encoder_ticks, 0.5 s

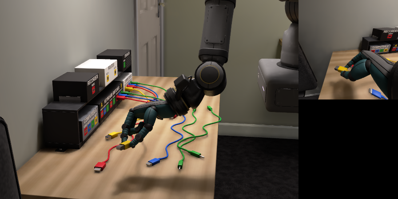R joints -29 55 23 105 44 -49 25, 465 374 847, 33 65 -68, 89 -45 0, 4, tips 14 28 104, 13 50 106, 6 37 53. Torso joints 580. Base. Camera 283 1149 1165, 17 -95 -28, -98 -17 -1
1714,2672,2310,3242,2548,1490,2337,4,14,28,104,13,50,106,6,37,53,580,0,0,2048

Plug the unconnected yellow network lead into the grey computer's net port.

1703,2711,2305,3168,2781,1365,2313,0,14,37,102,15,39,102,6,37,54,580,0,0,2048
